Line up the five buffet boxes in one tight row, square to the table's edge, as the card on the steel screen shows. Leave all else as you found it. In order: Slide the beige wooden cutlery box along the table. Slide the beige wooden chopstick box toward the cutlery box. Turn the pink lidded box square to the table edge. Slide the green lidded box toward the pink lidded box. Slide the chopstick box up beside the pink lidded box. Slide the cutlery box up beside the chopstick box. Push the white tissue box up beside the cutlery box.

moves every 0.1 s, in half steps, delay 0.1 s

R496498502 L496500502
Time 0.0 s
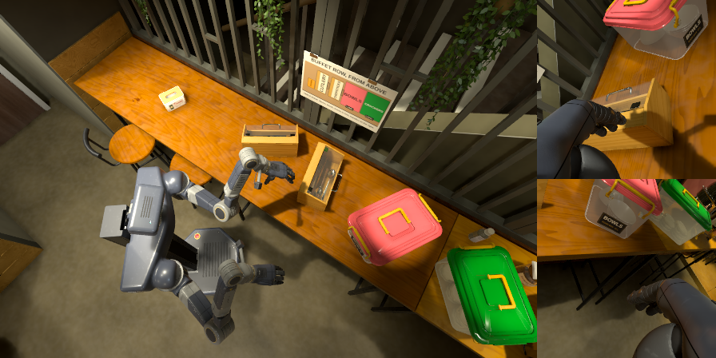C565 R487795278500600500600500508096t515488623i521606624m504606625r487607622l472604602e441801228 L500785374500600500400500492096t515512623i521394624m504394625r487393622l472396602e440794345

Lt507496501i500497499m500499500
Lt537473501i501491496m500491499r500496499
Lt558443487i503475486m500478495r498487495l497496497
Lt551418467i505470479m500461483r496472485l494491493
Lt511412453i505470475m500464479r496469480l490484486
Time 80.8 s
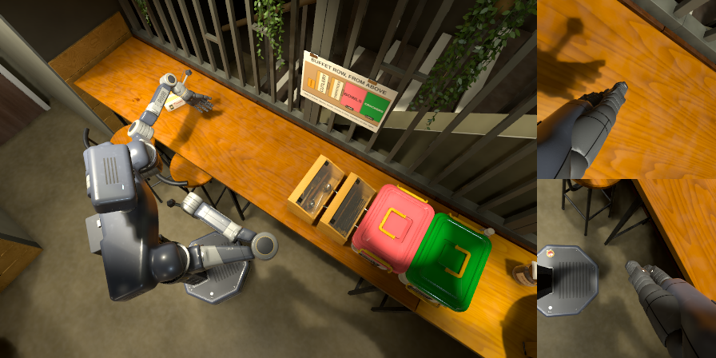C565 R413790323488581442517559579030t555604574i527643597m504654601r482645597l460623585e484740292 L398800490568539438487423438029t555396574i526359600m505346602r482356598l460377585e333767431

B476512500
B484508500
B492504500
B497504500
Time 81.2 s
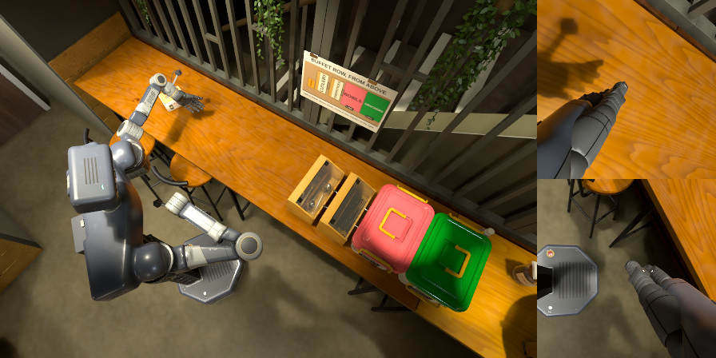C565 R404790323488581443517559579030t555604574i527643597m504654601r482645597l460623585e476740292 L389800490568539438487423438029t555396574i526359600m505346602r482356598l460377585e325767431

B495509500
B490518500
B484527499
B480535500
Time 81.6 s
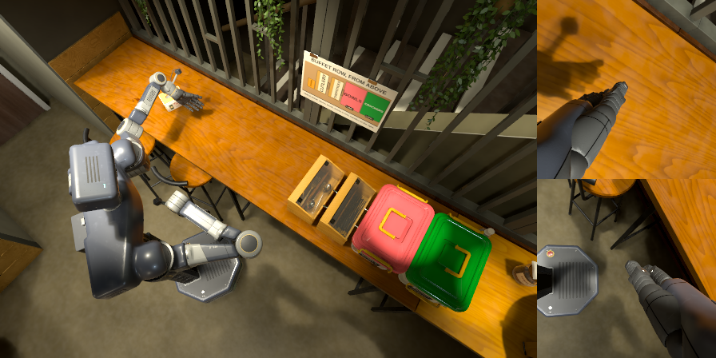C565 R402791325487581443517559579030t555604574i527643597m504654601r482645597l460623585e472740295 L387800493567540438488423438029t555396574i526359600m505346602r482356598l460377585e321767434

B475541500
B472547500
B470551499
B469554500
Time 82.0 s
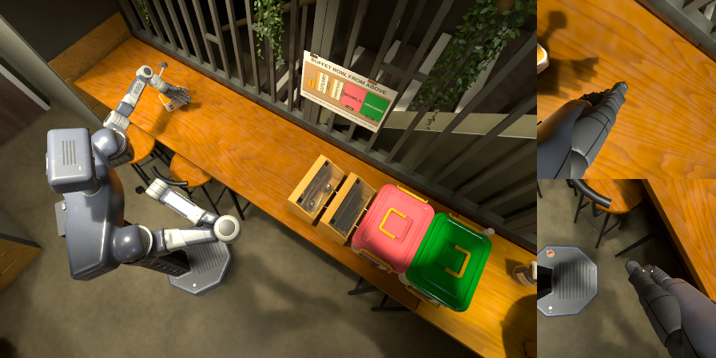C565 R382790338488581443517559579030t555604574i527643597m504654601r482645597l460623585e455739307 L367800506568539438487423438029t555396574i526359600m505346602r482356598l460377585e304767445

B468555500
B468556500
B468555499
B469552500
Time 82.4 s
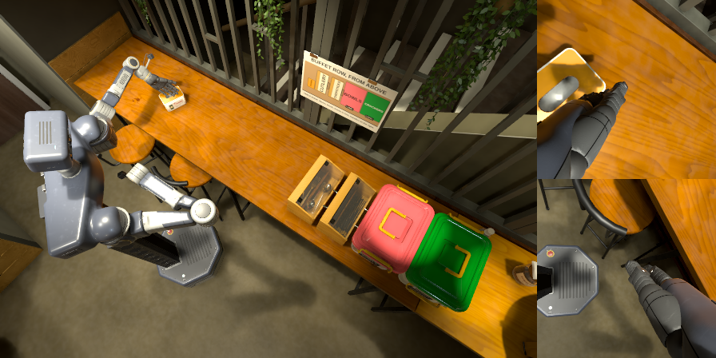C565 R356790357488581443517559579030t555604574i527643597m504654601r482645597l460623585e427740326 L342800524568539437487422438029t555396574i526359600m505346602r482356598l460377585e276767465

B471548500
B475543500
B479537500
B483530500
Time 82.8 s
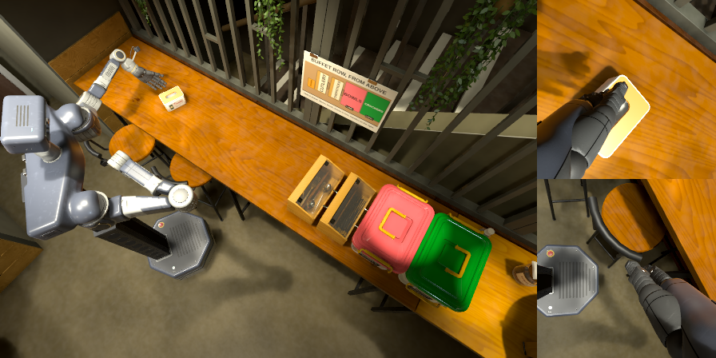C565 R337790369488581442517559579030t555604574i527643597m504654601r482645597l460623585e409740338 L323800537568539437487422438029t555396574i526359600m505346602r482356598l460377585e258767478

B487523500
B492514500
B496506500
hold
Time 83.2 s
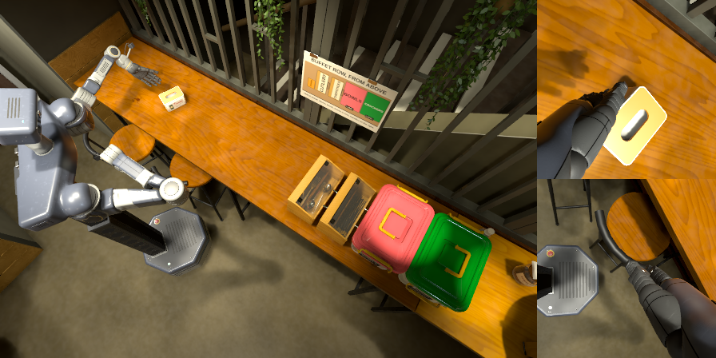C565 R331790374488581442517559579030t555604574i527643597m504654601r482645597l460623585e402740342 L316800542568539437487422438029t555396574i526359600m505346602r482356598l460377585e252767482

hold
hold
hold
hold
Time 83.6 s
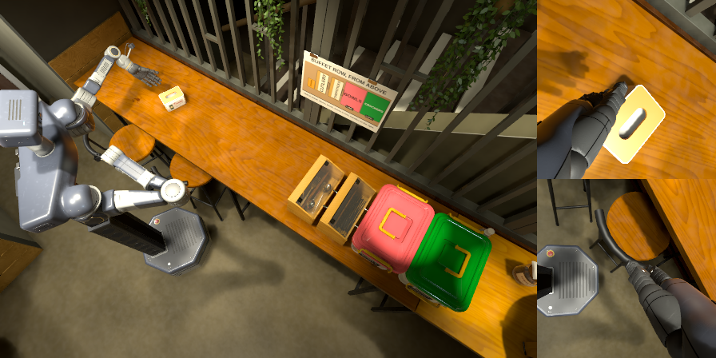C565 R332790373488581443517559579030t555604574i527643597m504654601r482645597l460623585e402740343 L317800540567539437487423438029t555396574i526359600m505346602r482356598l460377585e252767482

hold
hold
hold
hold
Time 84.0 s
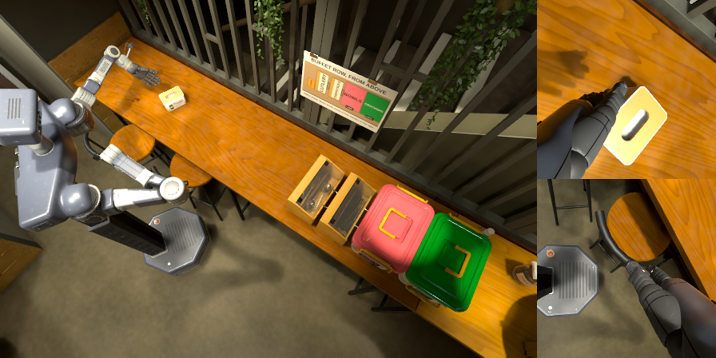C565 R331790374488581443517559579030t555604574i527643597m504654601r482645597l460623585e402740343 L317800541568539437487422438029t555396574i526359600m505346602r482356598l460377585e251767482

L511510499500498500500
L522526502500496500500
L535544507502492499500
L545556508502490499500
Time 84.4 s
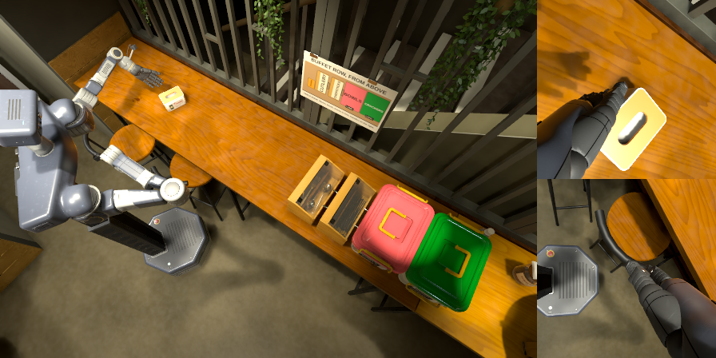C565 R331790373488581443517559579030t555604574i527643597m504654601r482645597l460623585e402740343 L320804542569539439489423438029t555396574i526359600m505346602r482356598l460377585e253769483

L546564505500492500500
L540562499500492500500
L531546486
L520524474e496516488
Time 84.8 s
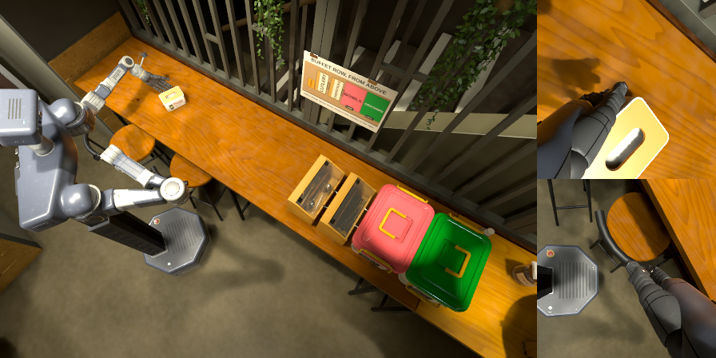C565 R332790374488581443517559579030t555604574i527643597m504654601r482645597l460623585e402740343 L331819543573539443492422437029t555396574i526359600m505346602r482356598l460377585e260776481

L518508466
L520500460
L529498451500498500500
L537498442500498500500
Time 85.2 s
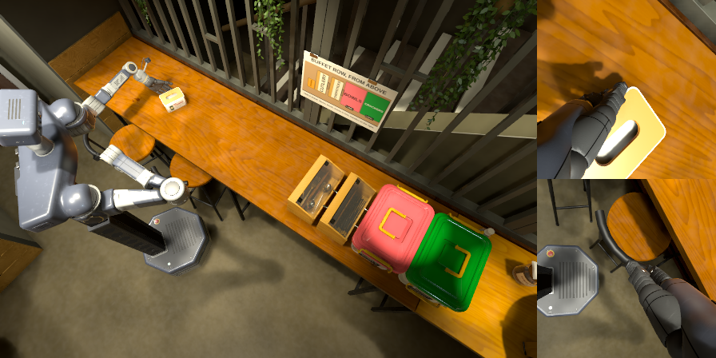C565 R331790373488581443517559579030t555604574i527643597m504654601r482645597l460623585e402740343 L335820536573539444493423437029t555396574i526359600m505346602r482356598l460377585e258778479

L546498429500496500500
L554498418500496500500e490532464
L558498413500496500500e494528467
L558498413500496500500e499528469
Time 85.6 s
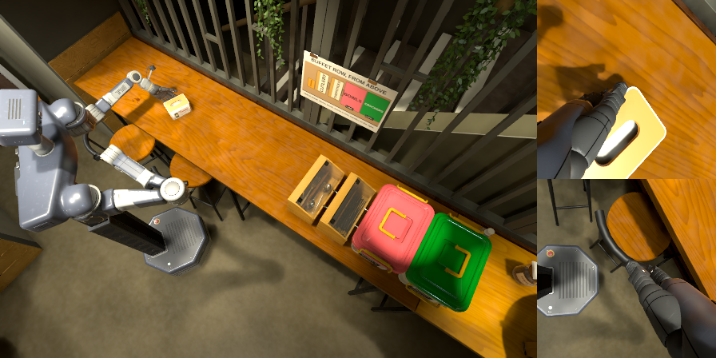C565 R332790373488581443517559579030t555604574i527643597m504654601r482645597l460623585e402740343 L347820518575540446495423437029t555396574i526359600m505346602r482356598l460377585e255787469

L558498416500494500500e505528470
L559498415499494498500e511528474
L560498417499494498500e517526476
L563500417500494500500e521524480
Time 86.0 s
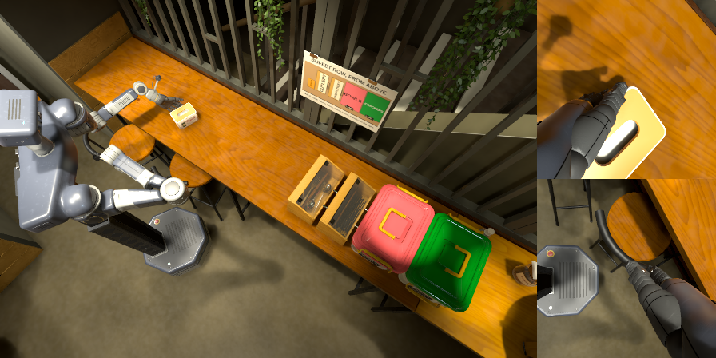C565 R331790374488581443517559579030t555604574i527643597m504654601r482645597l460623585e402740344 L360820501577539450498423436029t555396574i526359600m505346602r482356598l460377585e257793463

L563500417500494500500e526522484
L563498417500492500500e531522486
L566498418500492500500e537520489
L567498420499492498500e544518493
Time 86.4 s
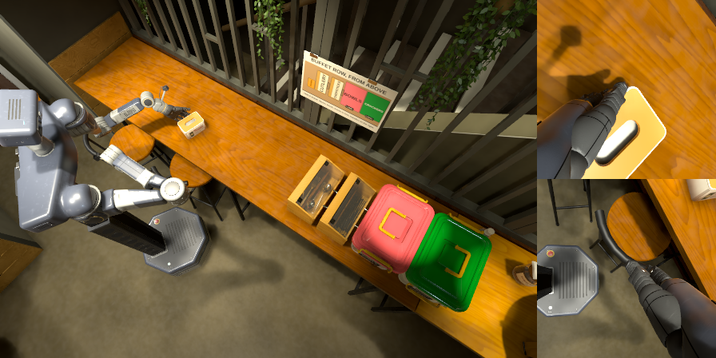C565 R332790374488581443517559579030t555604574i527643597m504654601r482645597l460623585e402740344 L373820486579540454501423436029t555396574i526359600m505346602r482356598l460377585e261797460

L568500422499490498500e547516496
L570500423500490500500
L571498424500490500500
L570498427500488500500e566506506
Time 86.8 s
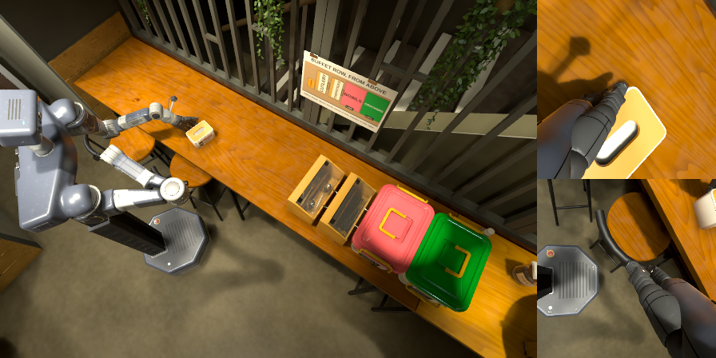C565 R331790373488581443517559579030t555604574i527643597m504654601r482645597l460623585e402740344 L388820469582540459506423436029t555396574i526359600m505346602r482356598l460377585e271800459

L573500428499488498500e571500510
L574498430499488498500e580494510
L577498431500486500500e589490510
L576498433500486500500e593486506
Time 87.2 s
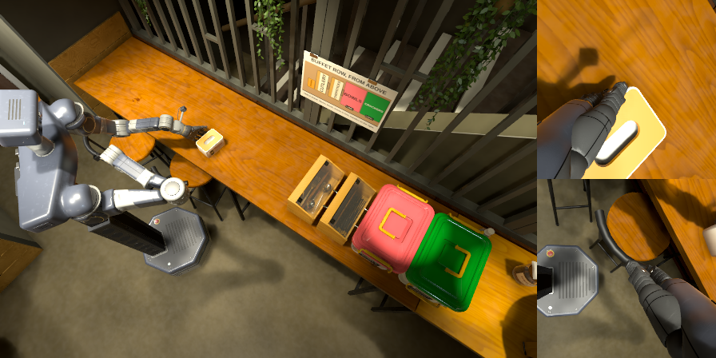C565 R332790373488581443517559579030t555604574i527643597m504654601r482645597l460623585e402740344 L406820453586540468512423437029t555396574i526359600m505346602r482356598l460377585e292800461

L571498441499488498500e586490487
L564498449501490497500e575496470
L552498457e559498467
L541498465500498500500e549496472
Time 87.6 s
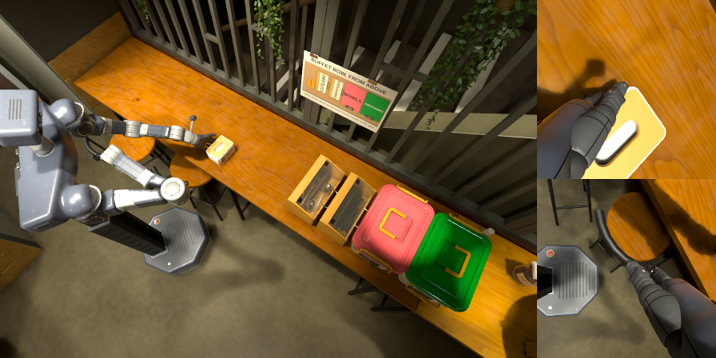C565 R332790373488581443517559579030t555604574i527643597m504654601r482645597l460623585e402739344 L420820443588539474516423438029t555396574i526359600m505346602r482356598l460377585e305799458

L530498475e535496480
L520498483e524496485
L509498491
hold
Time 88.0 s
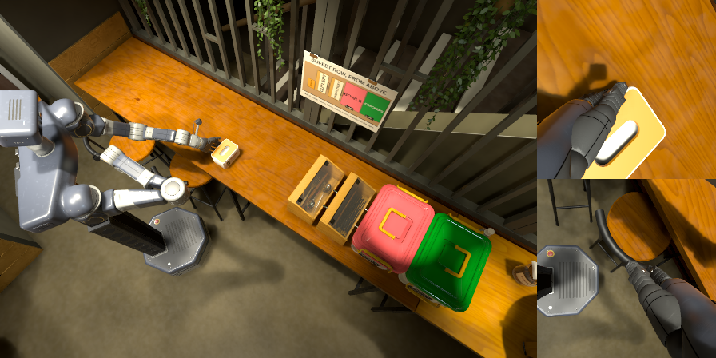C565 R332790373488581443517559579030t555604574i527643597m504654601r482645597l460623585e402739344 L426820438588539475517423438029t555396574i526359600m505346602r482356598l460377585e313798453

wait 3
L497500499
L496502502
hold
hold
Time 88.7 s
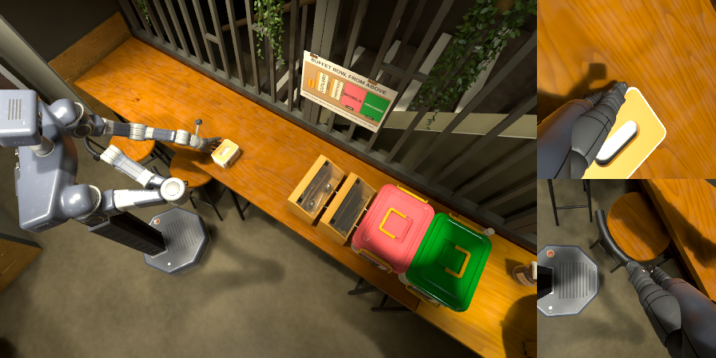C565 R332790373488581443517559579030t555604574i527643597m504654601r482645597l460623585e402739344 L426820439588539475517423438029t555396574i526359600m505346602r482356598l460377585e313798453

hold
L480494510
L462484522
L451456528
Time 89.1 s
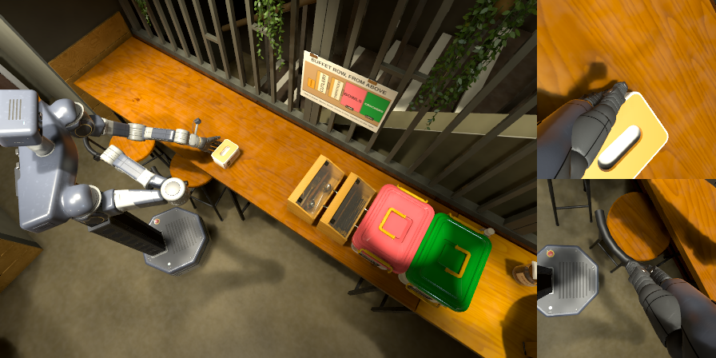C565 R332790373488581443517559579030t555604574i527643597m504654601r482645597l460623585e402739344 L423820441588539475517423438029t555396574i526359600m505346602r482356598l460377585e312799453

L449430531
L450420538e483496523
L449426545e483494527
L442448557e468502517
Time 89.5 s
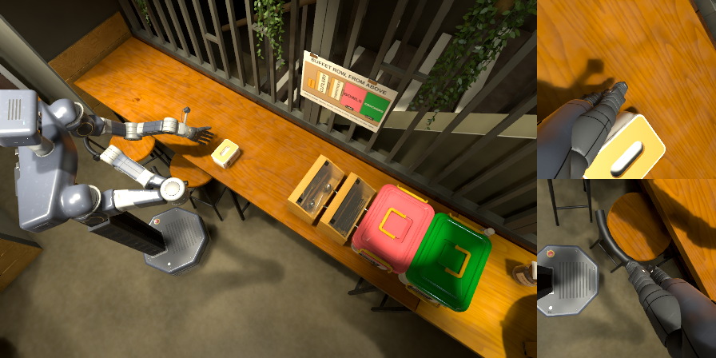C565 R331790373488581443517559579030t555604574i527643597m504654601r482645597l460623585e402740344 L411804450588539475517423438029t555396574i526359600m505346602r482356598l460377585e304800457

L434470568e450510504
L428486574e442516492
L426494575e442516485
L428498574e449514484
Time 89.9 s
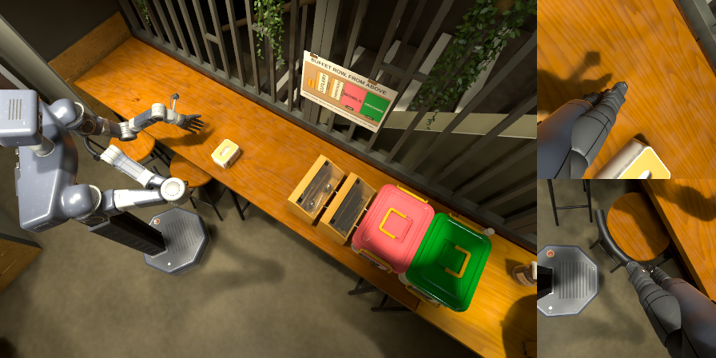C565 R332790373488581443517559579030t555604574i527643597m504654601r482645597l460623585e402740344 L397800466588539475516423438029t555396574i526359600m505346602r482356598l460377585e292803455

L429500576e456512485
L429500576e461508486
L429498576e466504491
L429498576e470500495
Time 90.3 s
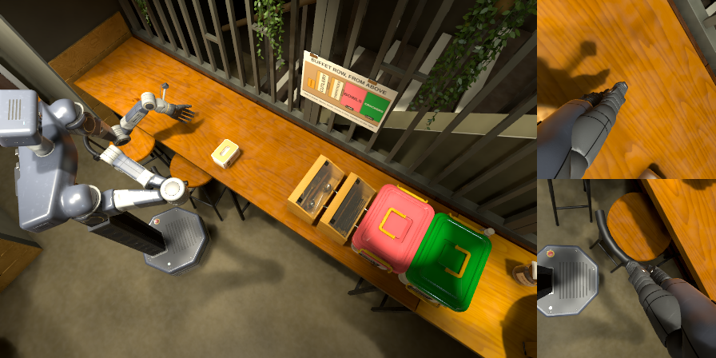C565 R332790373488581443517559579030t555604574i527643597m504654601r482645597l460623585e402740344 L383800480588539475516423438029t555396574i526359600m505346602r482356598l460377585e285805452

L430500573e475500500
L442500557e481498503
L460498541e488496506
L479498520
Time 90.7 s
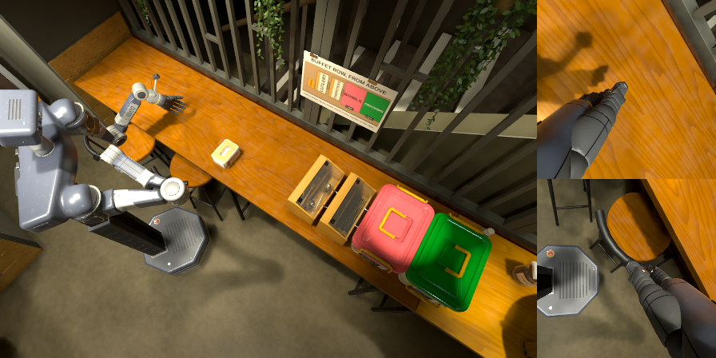C565 R331790374488581443517559579030t555604574i527643597m504654601r482645597l460623585e402740344 L370800495588539474516423438029t555396574i526359600m505346602r482356598l460377585e279805452

L493498504
hold
hold
hold
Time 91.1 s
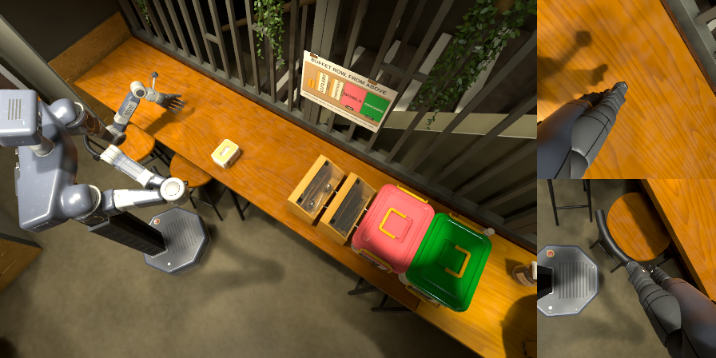C565 R332790373488581443517559579030t555604574i527643597m504654601r482645597l460623585e402740344 L368800497588539475516423438029t555396574i526359600m505346602r482356598l460377585e278805452

hold
hold
L500498496
hold
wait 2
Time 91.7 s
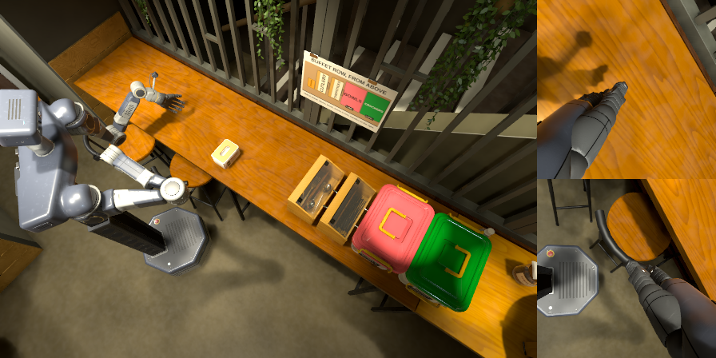C565 R331790373488581443517559579030t555604574i527643597m504654601r482645597l460623585e402740344 L368800497588539475516423438029t555396574i526359600m505346602r482356598l460377585e278805452

B501498500
B503490500
B507479501
B511467501
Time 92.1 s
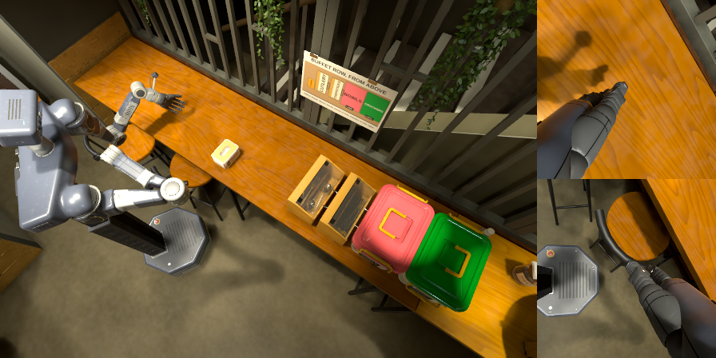C565 R332790373488581442517559579030t555604574i527643597m504654601r482645597l460623585e403740342 L369800496589539474516423439029t555396574i526359600m505346602r482356598l460377585e279805451

B514458501
B516450500
B518444501
B520440501
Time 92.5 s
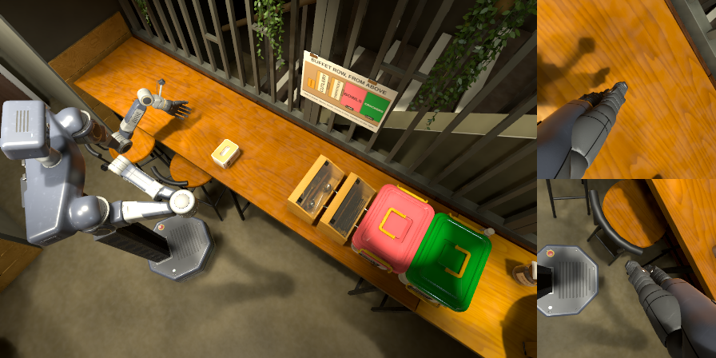C565 R348790356488581443517559579030t555604574i527643597m504654601r482645597l460623585e420740324 L384800480588539475517423438029t555396574i526359600m505346602r482356598l460377585e296805433

B521439501
B520439501
B519441501
B518445501
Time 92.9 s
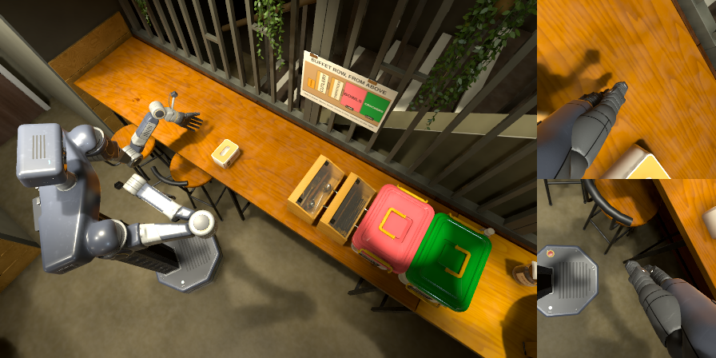C565 R367790337488581442517559579030t555604574i527643597m504654601r482645597l460623585e439740305 L403800460589539475517423439029t555396574i526359600m505346602r482356598l460377585e315805412

B517451501
B514459501
B510468500
B507479500
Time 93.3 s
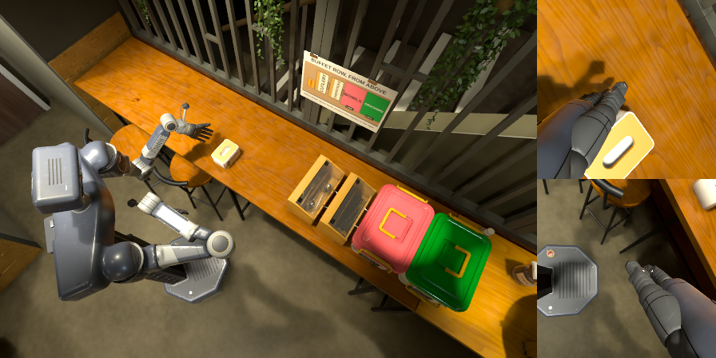C565 R382790320488581443516558579030t555604574i527643597m504654601r482645597l460623585e453740291 L418800444589540476517423438029t555396574i526359600m505346602r482356598l460377585e329805398

B503490500
hold
hold
hold
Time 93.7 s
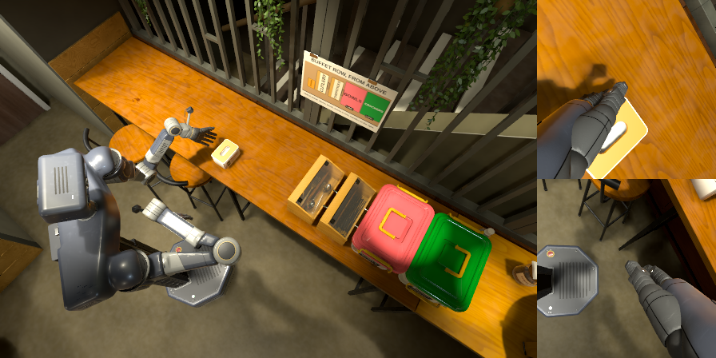C565 R384790318488581443517559579030t555604574i527643597m504654601r482645597l460623585e455739289 L420800441589539475517423438029t555396574i526359600m505346602r482356598l460377585e330805396

hold
hold
hold
hold
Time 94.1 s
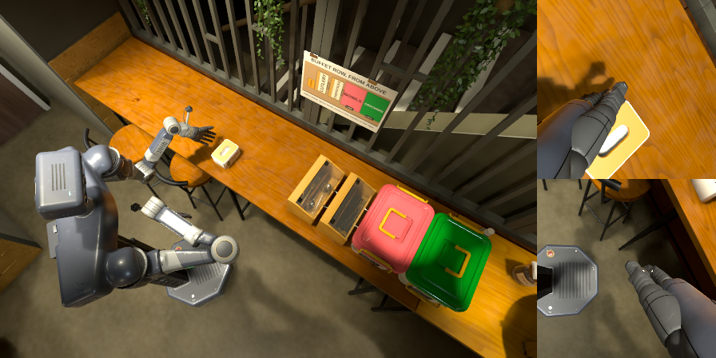C565 R384790318488581442517559579030t555604574i527643597m504654601r482645597l460623585e455740289 L420800442589539475517423439029t555396574i526359600m505346602r482356598l460377585e330805396

hold
hold
L497514499
L499530498
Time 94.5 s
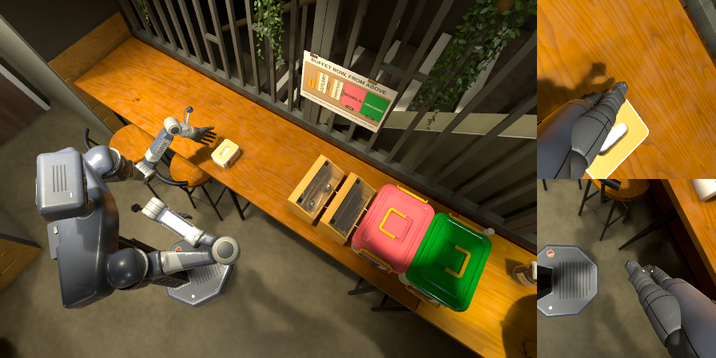C565 R384790318488581442517559579030t555604574i527643597m504654601r482645597l460623585e455740289 L420800442589539475517423438029t555396574i526359600m505346602r482356598l460377585e330805395

L502548499500502500500
L502560499
L503566496500502500500
L505564493
